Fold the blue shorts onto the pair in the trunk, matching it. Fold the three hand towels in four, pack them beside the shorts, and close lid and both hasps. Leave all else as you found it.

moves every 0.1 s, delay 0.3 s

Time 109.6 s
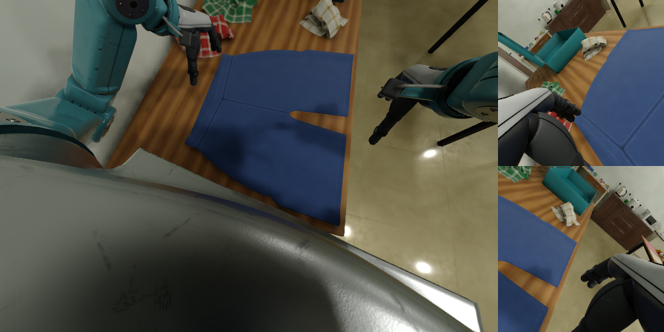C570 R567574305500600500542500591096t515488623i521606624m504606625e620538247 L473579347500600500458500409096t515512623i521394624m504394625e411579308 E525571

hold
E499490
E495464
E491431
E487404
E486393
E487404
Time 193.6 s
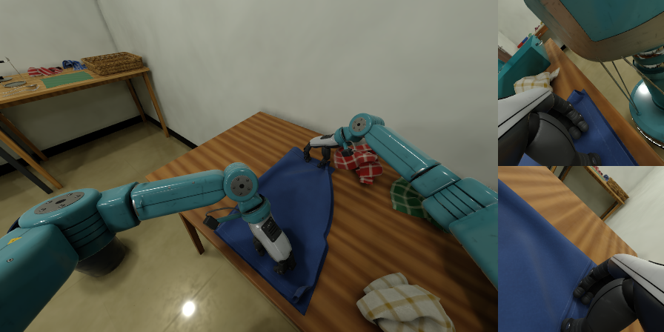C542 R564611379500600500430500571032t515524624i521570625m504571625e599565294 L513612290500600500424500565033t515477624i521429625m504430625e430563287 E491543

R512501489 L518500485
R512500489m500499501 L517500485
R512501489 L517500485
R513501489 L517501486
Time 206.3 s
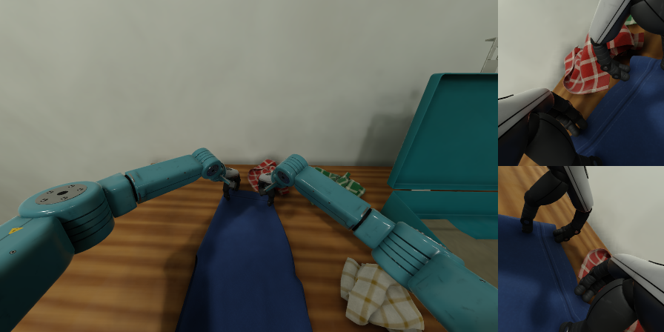C533 R515615369500600500465500594042t515519624i521575625m504576625e571574292 L483615376500600500460500408042t515481624i521424625m504425625e428555298 E500534

R500505500 L500505500
Rm500500501 L500505501m500499500
L500505500500500500500t501501500
hold
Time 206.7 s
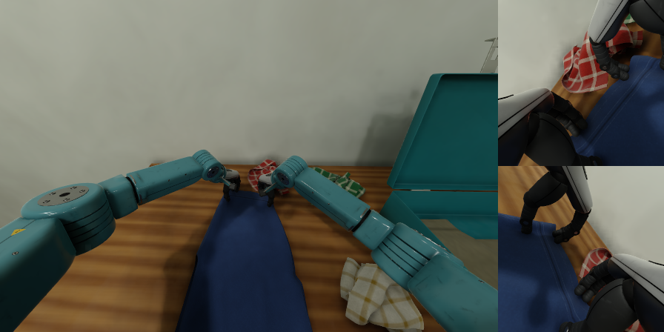C533 R515616370500600501465499594041t515519624i521575625m504575625e571574292 L483616376500600500460500408042t515481624i521424625m504425625e429555298 E500534

Ri501501501 Lt501500500
hold
Lm500498501
Rt500502500i500498500m500497500 Lt501497501i500502501m500501501
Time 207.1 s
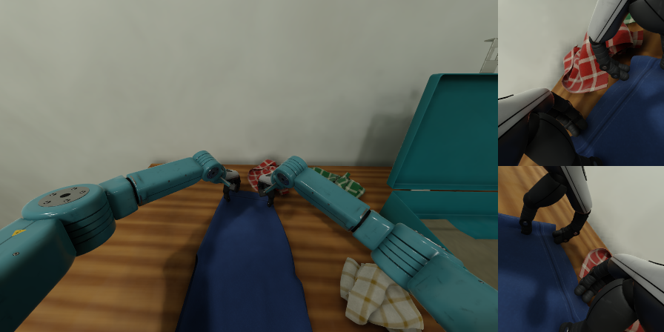C533 R515616370500600501465499594041t515518624i521575625m504575625e571575292 L483616376500600501460501408042t515482624i521425625m504425625e429556298 E500534

Rt500505500i500494500m500495500 Lt501495500i500504500m500504500
Lm500505500
R500506499t500504500i500494500m500495500 Lt501494500i500506500m500505500
R501506499t500504500i500493500m500495500 Lm500505500
Rt500504500m500495500 L499505500t500494500i500505500m500505500
Ri500493499m500495500 Lt500493500i500506500m500505500
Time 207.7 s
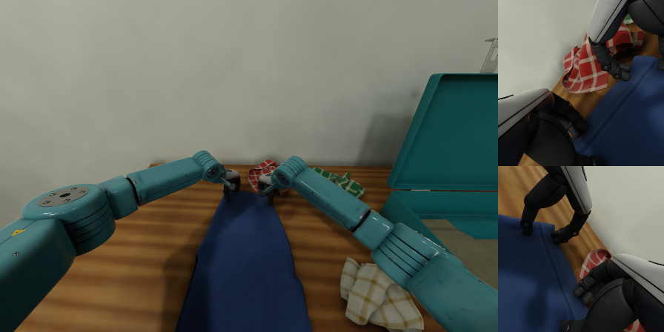C533 R515616370500600501465499594034t515522624i521571626m504571625e571574292 L483616376500600501460501408037t515480625i521427625m504429625e429556298 E500534

Rt500504500i500497499m500495500 Lt500493499i500506500m500505500
R502506499498500499500t500504500m500495500 Lt500492499i500506500m500505500
Rt500504500m500494500 L498506500t501498499i500507499m500505500
Rt500505500 Li500508499m500506499
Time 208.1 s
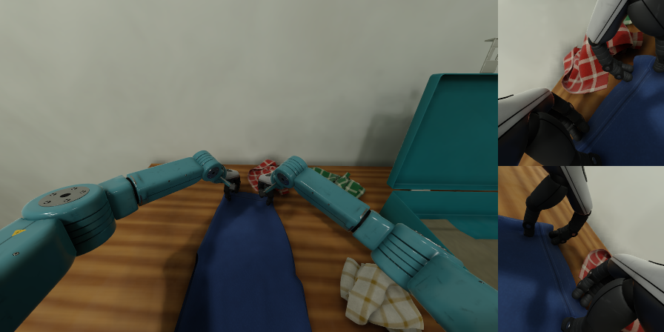C533 R515616370499600502465498594027t515525624i521568626m504566625e571575292 L483616376501600501460501408030t515477625i521432626m504434625e429556298 E500534

Rt500505500i500499500m500499499 Lm500506500
Rt500505500 Li499502500m500506500
Rt500505500 Lm500505500
Rt500506500 Lm500506499
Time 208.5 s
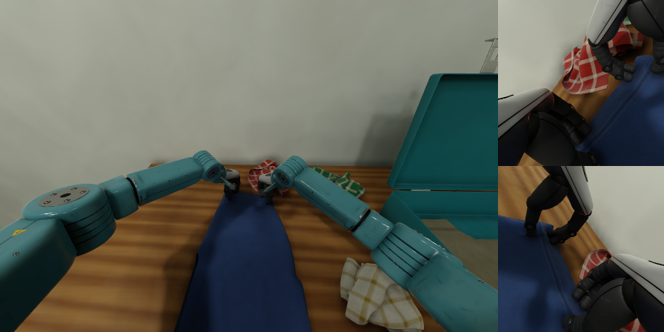C533 R515615370500600501464499593021t515529625i522567625m504564626e571574292 L483616376501600501460501408023t515476624i522436626m504439625e429556298 E500534

Rt499506500m500499500 Lm500507499
Rt499507499 Lt500493499i500506498m500503498
Rt499507499 Lt501482496i500513496m500506497
Rt500507499m500499500 L497506500499499501500t503471491i499519493m501509495
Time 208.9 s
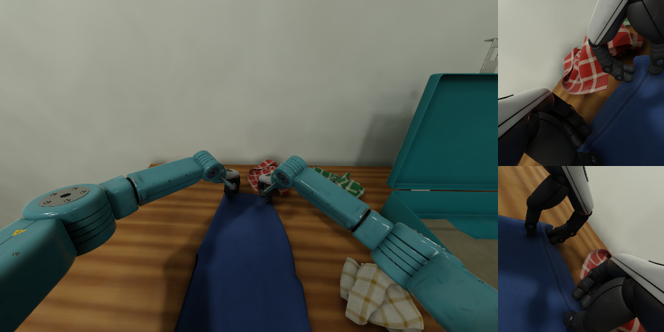C533 R515616370500600501464499593018t516533625i522568626m504565625e571574292 L483616376501600501460501408022t515476624i521437626m504443626e429556298 E500534

L498506500t503471489i499519492m501510495
Rt500506500 Lt502476490i499516493m501509496
Rt500507500 Li499514494
Rt500508499 L498506500m500509496
